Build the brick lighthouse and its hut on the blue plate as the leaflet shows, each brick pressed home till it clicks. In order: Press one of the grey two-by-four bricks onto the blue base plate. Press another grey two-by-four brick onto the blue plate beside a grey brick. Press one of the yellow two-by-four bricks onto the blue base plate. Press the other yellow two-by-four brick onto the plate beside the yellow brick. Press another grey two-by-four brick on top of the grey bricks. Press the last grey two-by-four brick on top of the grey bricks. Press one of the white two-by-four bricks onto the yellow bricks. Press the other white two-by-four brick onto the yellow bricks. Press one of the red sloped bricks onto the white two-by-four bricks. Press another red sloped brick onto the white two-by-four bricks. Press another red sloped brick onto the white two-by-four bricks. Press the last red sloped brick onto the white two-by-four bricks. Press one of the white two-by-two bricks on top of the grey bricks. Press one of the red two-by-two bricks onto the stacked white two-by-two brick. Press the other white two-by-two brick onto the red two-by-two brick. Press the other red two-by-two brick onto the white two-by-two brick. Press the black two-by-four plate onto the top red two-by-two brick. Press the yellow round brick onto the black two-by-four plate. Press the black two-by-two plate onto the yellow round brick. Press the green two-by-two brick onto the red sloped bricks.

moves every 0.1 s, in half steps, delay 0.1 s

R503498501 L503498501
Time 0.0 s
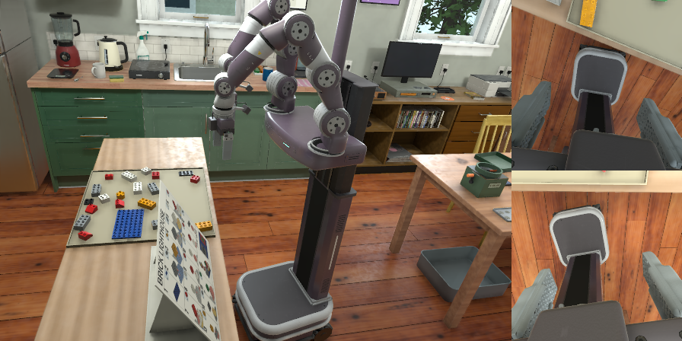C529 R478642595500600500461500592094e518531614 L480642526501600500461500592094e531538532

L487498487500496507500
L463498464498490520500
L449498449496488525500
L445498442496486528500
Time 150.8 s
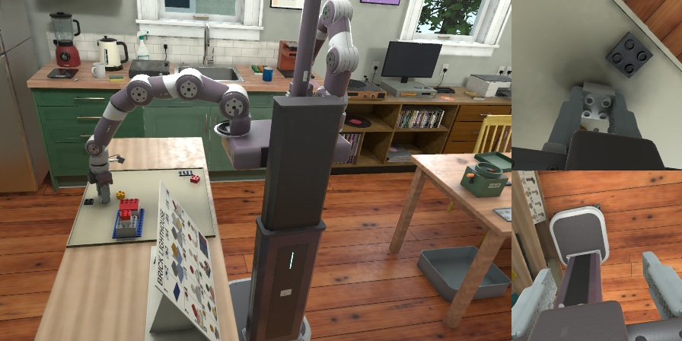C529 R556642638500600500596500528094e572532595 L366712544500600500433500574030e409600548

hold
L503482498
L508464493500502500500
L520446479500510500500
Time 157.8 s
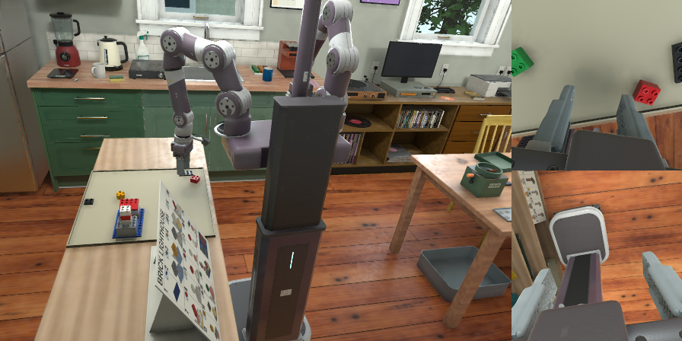C529 R556642638500600500596500528094e572532595 L440692574500600498521502598047e435564578

L542548575503514501500
L529546553502510499500
L517536529
L507520512
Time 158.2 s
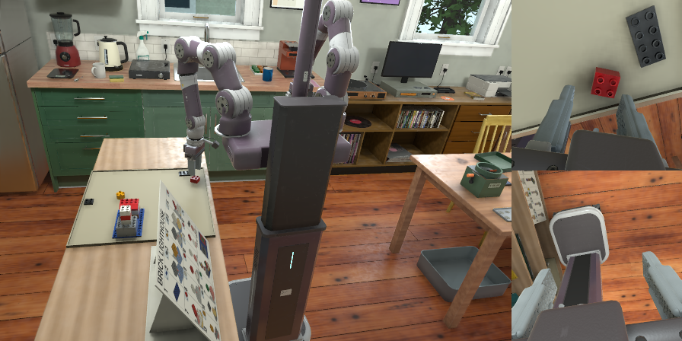C529 R556642638500600500596500528094e572532595 L448702590500600499530502596047e442575597

hold
L502500499
hold
hold
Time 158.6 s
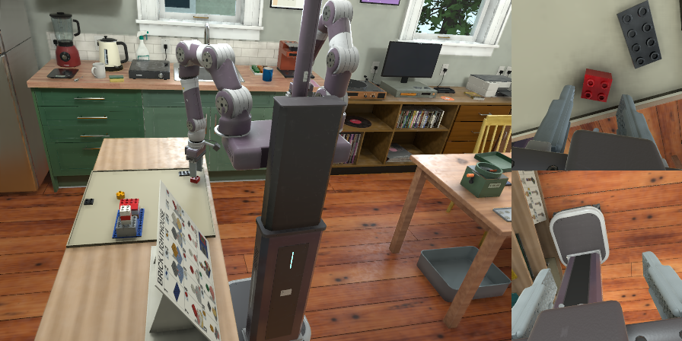C529 R556642638500600500596500528094e572532595 L449704592500600499530501595047e442578599

hold
L501500497
hold
L501498497
hold
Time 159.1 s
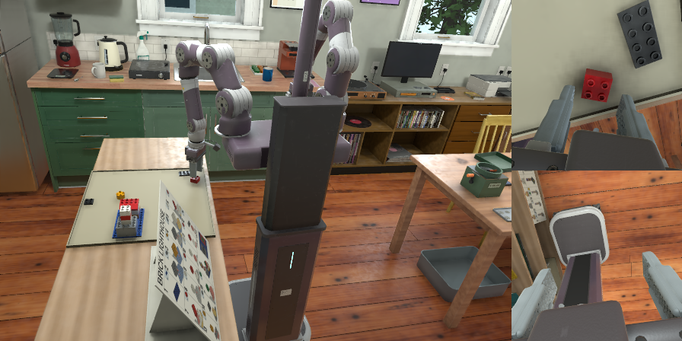C529 R556642638500600500596500528094e572532595 L449704591500600500530500595047e442578599

hold
hold
L497510499500502500500
L493520500
L496528500
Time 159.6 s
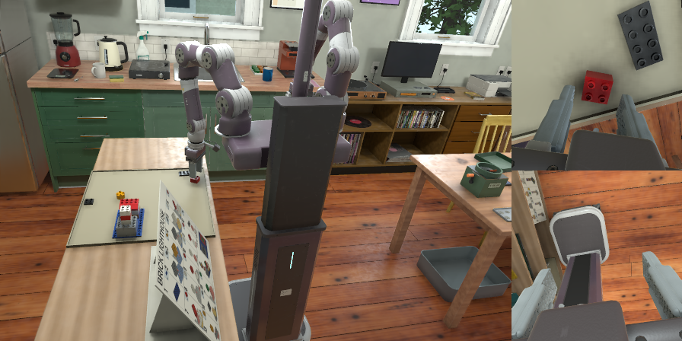C529 R556642638500600500596500528094e572532595 L448706591500600499530500595047e442578599

L498528501
L500522500
L502514499
hold
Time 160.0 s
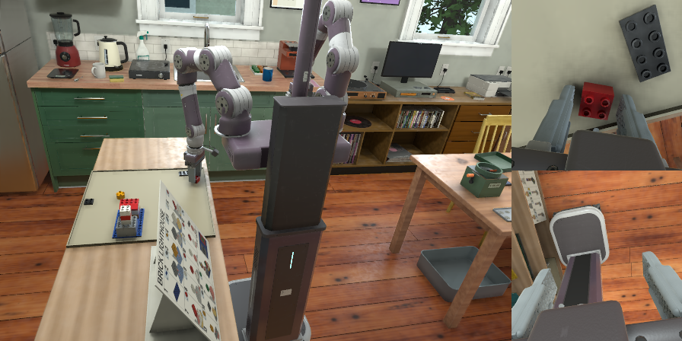C529 R556642638500600500596500528094e572532595 L448711592500600499531500595047e440584600

hold
L501498497501500502460
L501500497501500502460
L502500499500500500469
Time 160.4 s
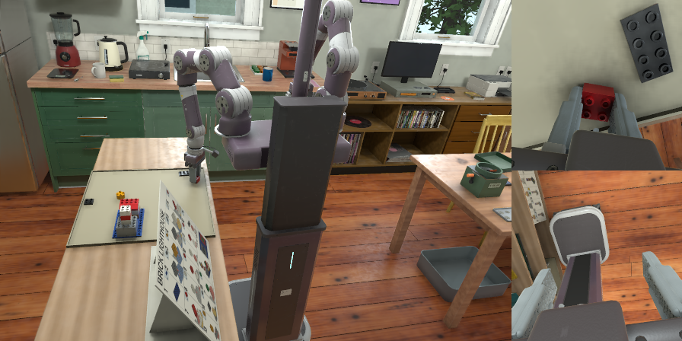C529 R556642638500600500596500528094e572532595 L448712592500600500531500595031e440585600

hold
L500500500
hold
hold
L498484492500502500500
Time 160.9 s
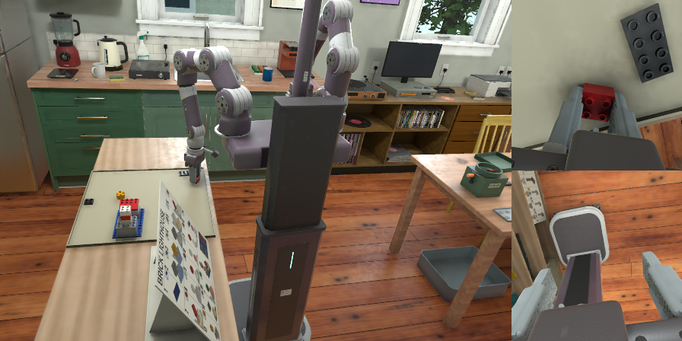C529 R556642638500600500596500528094e572532595 L448712592500600500531500595030e440586600

L491466480500504500500
L481454456500514500500
L469450432500522500500
L460448417498528501500
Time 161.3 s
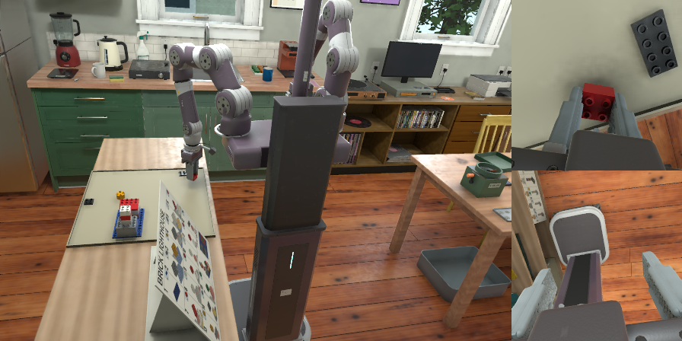C529 R556642638500600500596500528094e572532595 L445705586500600500537500593030e437580594

L456450410498532501500
L456454405498532501500
L456456405497532502500
L456458405496532500500
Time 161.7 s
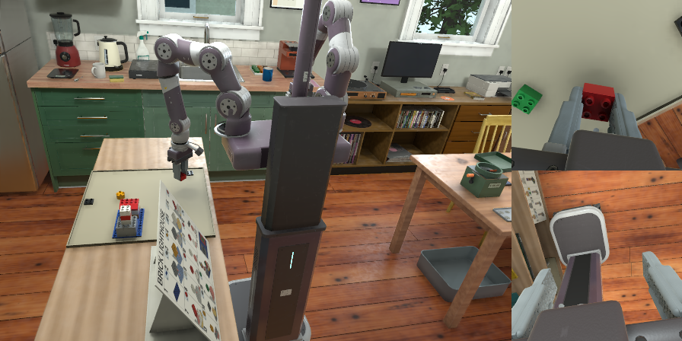C529 R556642638500600500596500528094e572532595 L435695567500600501557499582030e430569571

L455460408496532500500
L455462408498532501500
L455464408498532501500
L454464406497532499500
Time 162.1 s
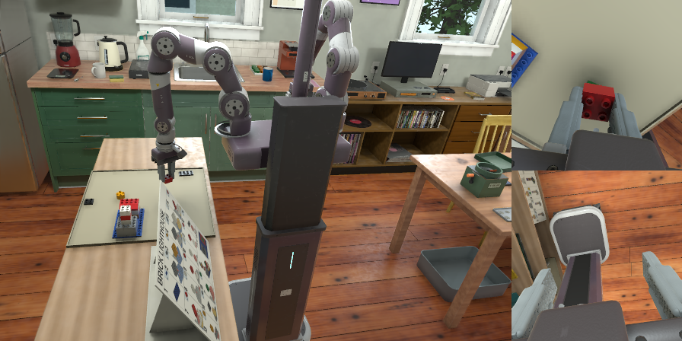C529 R556642638500600500596500528094e572532595 L426687547500600501575500566030e432560550

L451464406497532499500e519480438
L448464403500532500500e525486444
L449466402500532500500e518494448
L454472402498532501500e508502451
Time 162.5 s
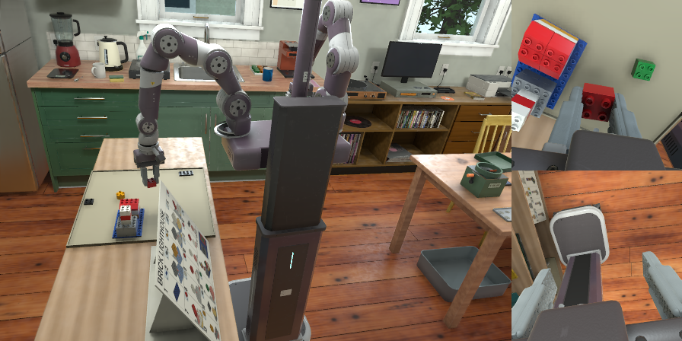C529 R556642638500600500596500528094e572532595 L415680527500600501588500547030e435556536

L452478403498532501500e502510452
L451486406497530499500e496518454
L456494414497528499500e492524458
Re500496504 L470506437498520501500
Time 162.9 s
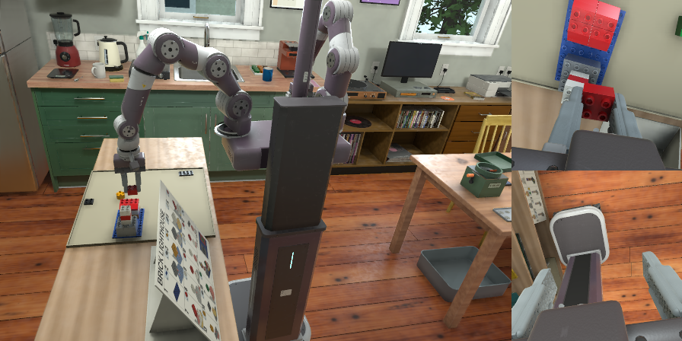C529 R556641638500600500596500528094e572532595 L405676507501600501596499526030e435557526

L482516462
L493512483498502501500
L499504498
hold
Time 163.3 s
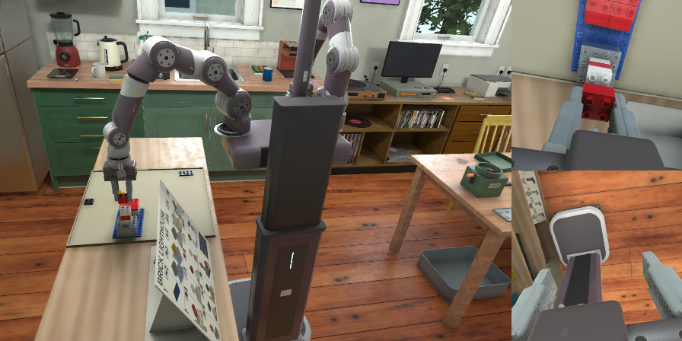C529 R556641638500600500596500528094e572532596 L402679500500600500598500520030e433562520

hold
hold
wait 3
L502498503
hold
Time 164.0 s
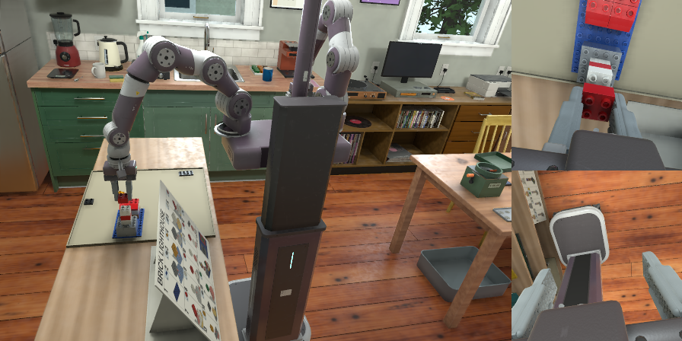C529 R556641638500600500596500528094e572532596 L402679500500600500598500520030e433562521

hold
hold
L504512502
L504524502500502500500
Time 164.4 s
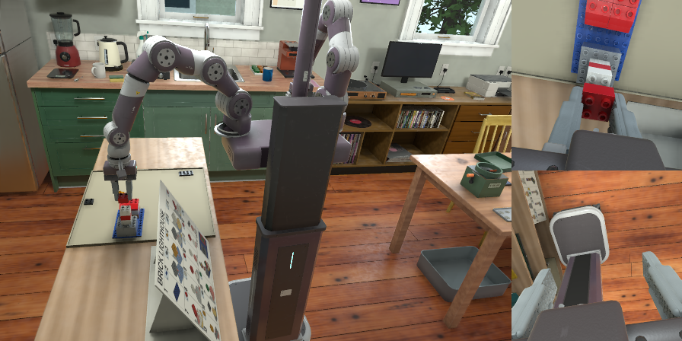C529 R556641638500600500596500528094e572532596 L402679500500600500598500520030e433562521

L504526502
L503522501
L504516502
L504510502
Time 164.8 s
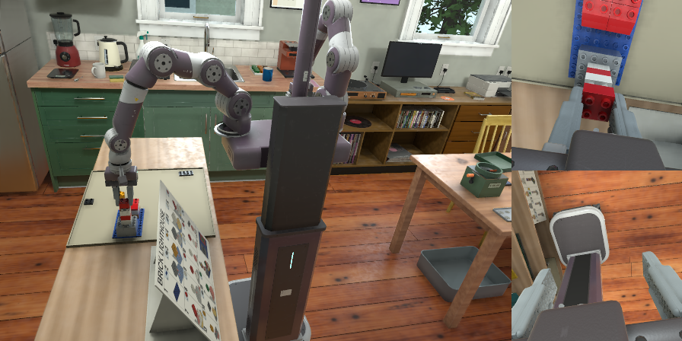C529 R556641638500600500596500528094e572532596 L402684501500600500598499519030e431566520

L501504502
L498500501
L500500500
L502500499
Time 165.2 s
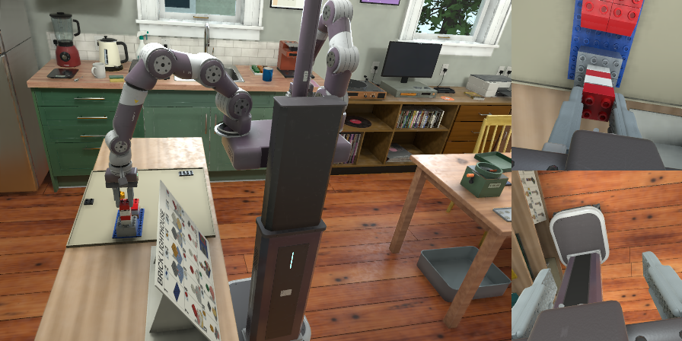C529 R556642638500600500596500528094e572532596 L402685501500600500598500519030e431567519

L503506501
L504510502
L504514502
L504520502500500500500
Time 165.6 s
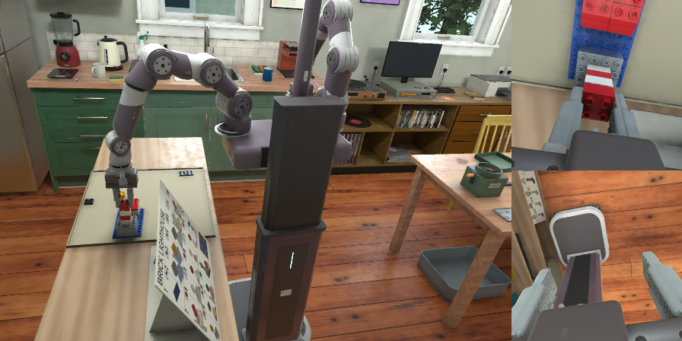C529 R556642638500600500596500528094e572532596 L402686501500600500598500519030e430567519

L504518502
L504522502
hold
hold
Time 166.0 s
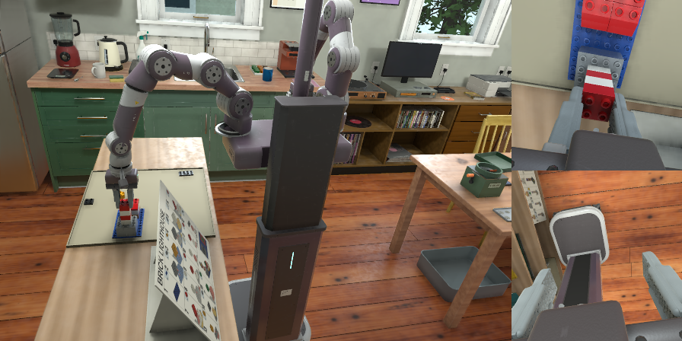C529 R557642638500600500596500528094e572532596 L402687501500600500598500519030e430568519

hold
L504510502
L504500502500500500514
L504498502
hold
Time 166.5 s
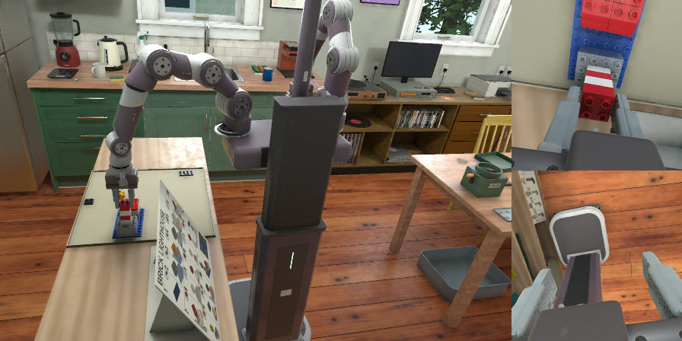C529 R556642638500600500596500528094e572532596 L402687501500600500598500519044e430568519

hold
L502494503
L502482508
L501468518
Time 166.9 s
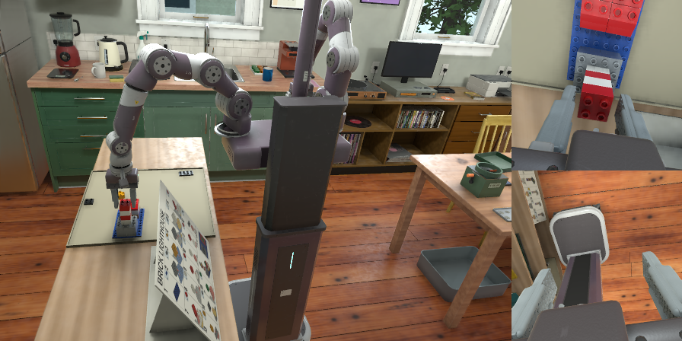C529 R556641638500600500596500528094e572532595 L402686501500600500598500519044e431567519

L505464548
L509470578500498500534
L511482598
L514490606500496500500
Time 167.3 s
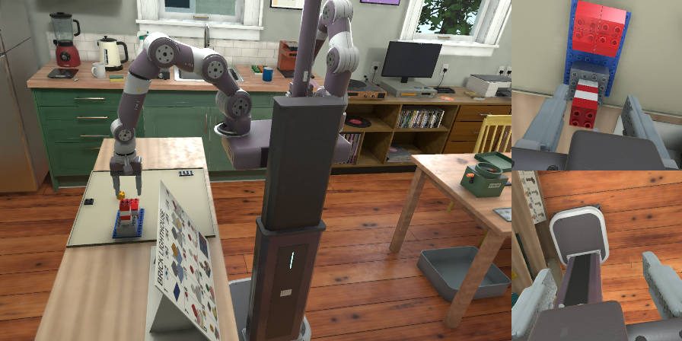C529 R556641638500600500596500528094e572532595 L403679512499600500598501520074e432561526

L517498608
L520504609502498499500
L523508607502498499500
L528510607
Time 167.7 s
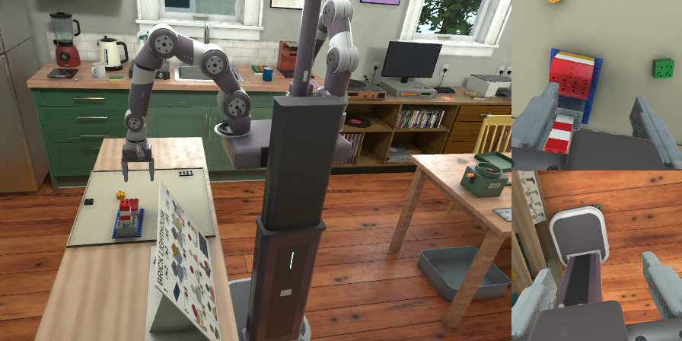C529 R556641638500600500596500528094e572532595 L406680535500600499598500522078e431557540

L531512607503498501500
L534514605503496501500
L536516604
L537518601502498499500
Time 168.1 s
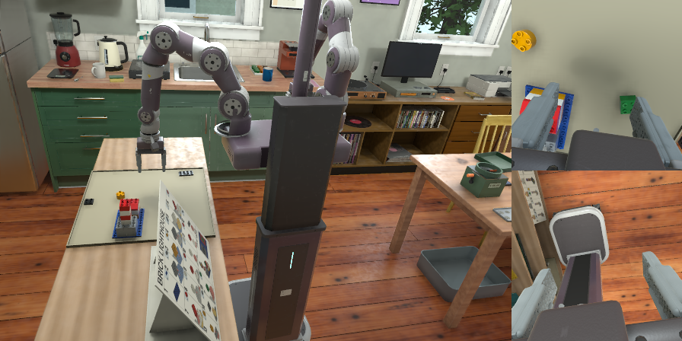C529 R556641638500600500596500528094e572532595 L412683557500600499597501524078e430557555

L540522599502498499500
L543524597503498501500
L546526598503498501500e520524581
Re499500503 L549530594502496499500e536532576
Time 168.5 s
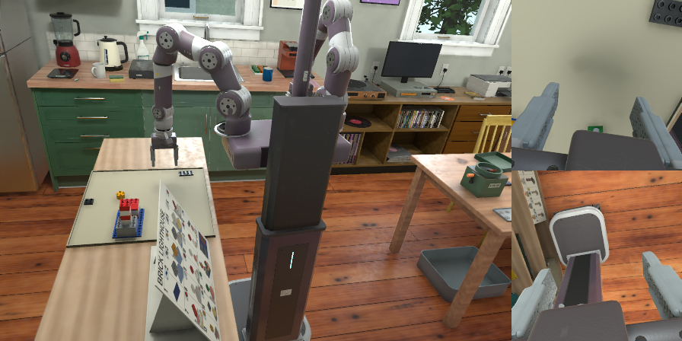C529 R556642638500600500596500528094e572532595 L420687578500600500597500525078e432560572

Re499494505 L550534593e545538573
Re499492505 L548536590500498500500e550540568
Re499498503 L548542581e543546565
Re501498502 L541546569501498502500e537548555
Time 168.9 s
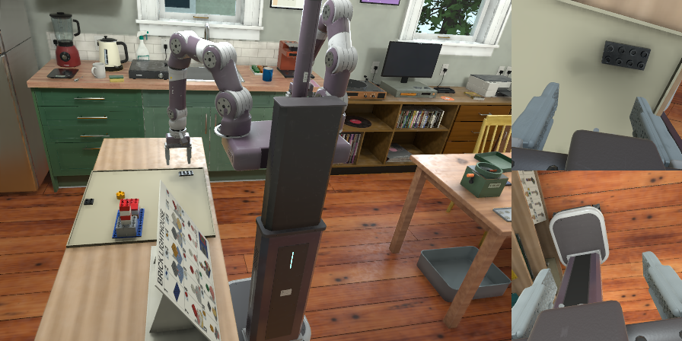C529 R556642638500600500596500528094e572532596 L430695597500600499596500527078e439568588

Re499498503 L530544547e526546536
Re499498503 L517536525e515538517
L510520508e502520508
Le499508503
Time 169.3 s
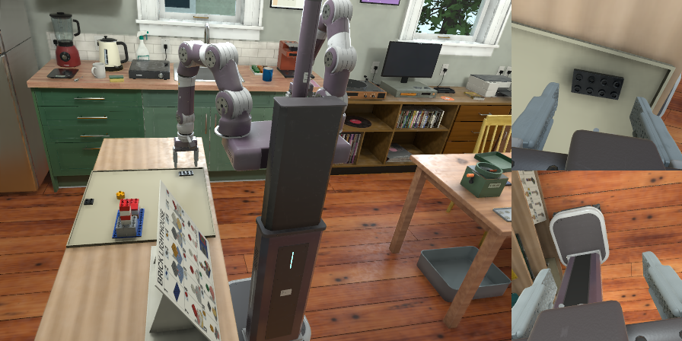C529 R556642638500600500596500528094e572531596 L435704605500600499596500528078e445577596

hold
hold
hold
hold
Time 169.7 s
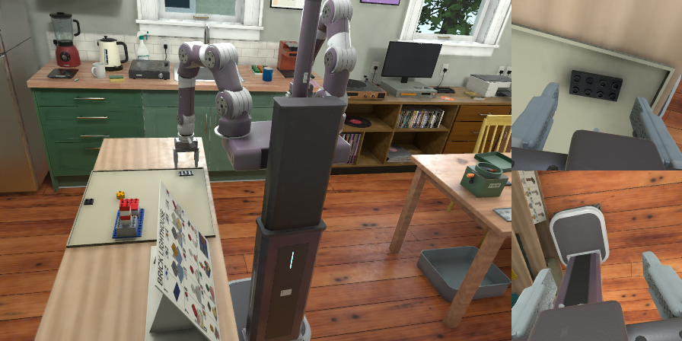C529 R556642638500600500596500528094e572531596 L436704606500600500596500528078e445578597

L501500497
hold
hold
hold
L501510497
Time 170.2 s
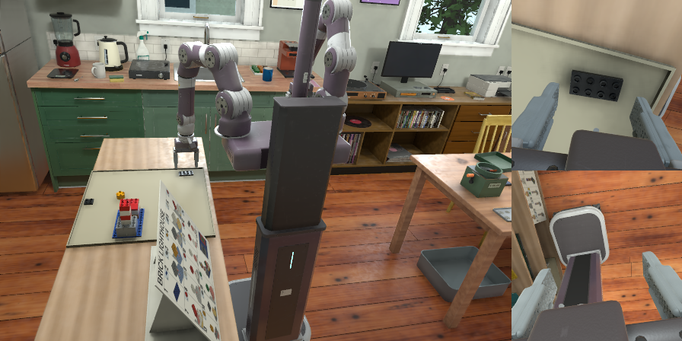C529 R556642638500600500596500528094e572531596 L436704605500600500596500528078e445578597

Re500498500 L501524497e497526499
Re500498500 L499532498e500534496
Re500498500 L499534498e501536495
L501526497e499526498
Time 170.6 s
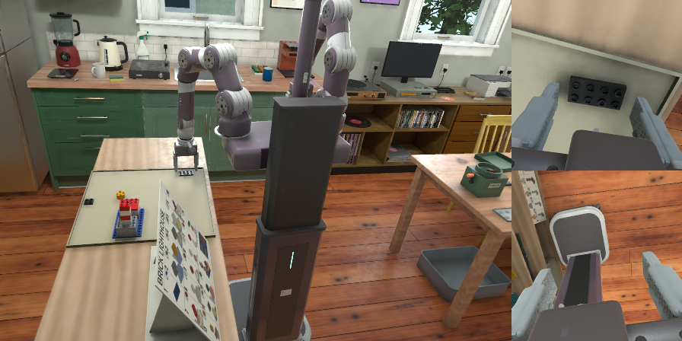C529 R556642638500600500596500528094e572531596 L435710605500600500596500528078e445583597

L502516499e497516502
L502508499e497508502
Le500502500
hold
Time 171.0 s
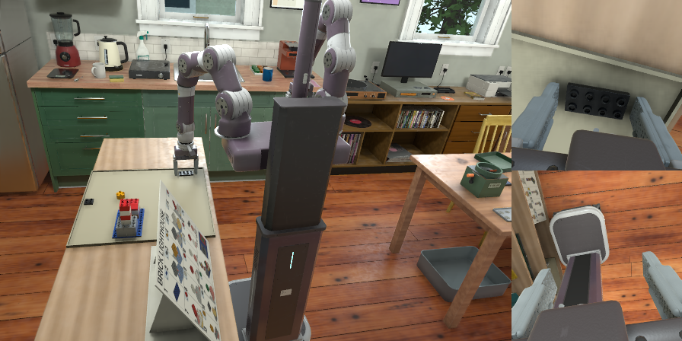C529 R556642638500600500596500528094e572531596 L435714605500600500596500528078e445587597

L502498499500500500460
L502498499500500500460
L502500499500500500460
L502500499500500500490
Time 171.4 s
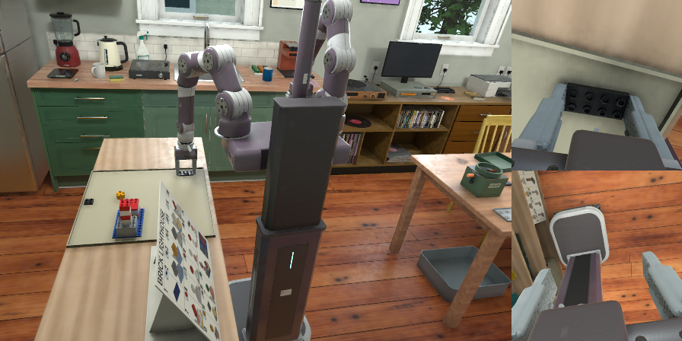C529 R556642638500600500596500528094e572532596 L435714605500600500596500528063e445587597

L502500499500500500490
L502500499500500500490
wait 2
L498482489500498500500
L495464475500494500500
L488452452500482500500
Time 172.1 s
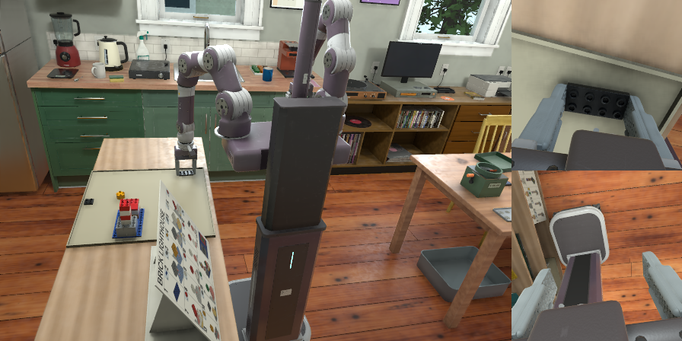C529 R556642638500600500596500528094e572532596 L435712605500600500596500529063e445586596

L479448429500470500500
L474448413500462500500
L472450410500460500500
L470452406499460498500
